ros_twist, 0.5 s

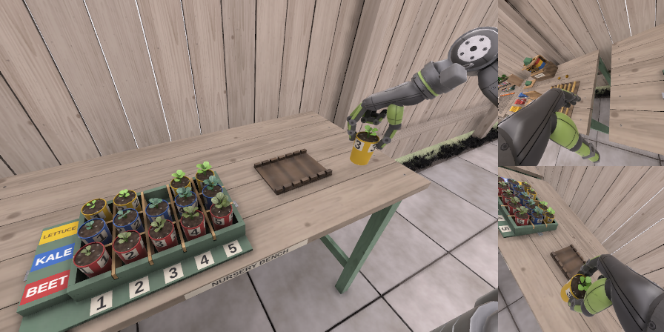R 392 -480 1016, -2 7 -100, 90 45 1, 45, tips 17 17 125, 21 78 126, 4 77 126, -10 40 66, -22 39 60. L 350 460 1039, 1 0 -100, -82 -58 0, 96, tips 15 12 123, 21 -106 124, 4 -106 125, -13 -107 122, -28 -104 102. Base. Head -25 38. Camera 98 -37 1285, 72 -33 -61, -42 -91 0

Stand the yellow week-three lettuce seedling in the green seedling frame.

right_twist: {linear: {x: 0.082, y: 0.228, z: 0.002}, angular: {x: -0.01, y: 0.00, z: 0.15}}
right_gripper: {position: 0.030}
right_thumb: {thumb_x: 0.000, thumb_y: 0.000, thumb_z: 0.000}
right_index: {index_x: 0.000, index_y: 0.000, index_z: 0.000}
right_middle: {middle_x: 0.000, middle_y: 0.000, middle_z: 0.000}
right_ring: {ring_x: 0.000, ring_y: 0.000, ring_z: 0.000}
right_little: {little_x: 0.000, little_y: 0.000, little_z: 0.000}
left_twist: {linear: {x: 0.001, y: 0.001, z: -0.001}, angular: {x: 0.00, y: 0.00, z: 0.00}}
left_gripper: {position: 0.096}
left_thumb: {thumb_x: 0.000, thumb_y: 0.000, thumb_z: 0.000}
left_index: {index_x: 0.000, index_y: 0.000, index_z: 0.000}
left_middle: {middle_x: 0.000, middle_y: 0.000, middle_z: 0.000}
left_ring: {ring_x: 0.000, ring_y: 0.000, ring_z: 0.000}
left_little: {little_x: 0.000, little_y: 0.000, little_z: 0.000}
cmd_vel: {linear: {x: 0.000, y: 0.000}, angular: {z: 0.000}}
head: {pan: 0.00, tilt: 0.00}
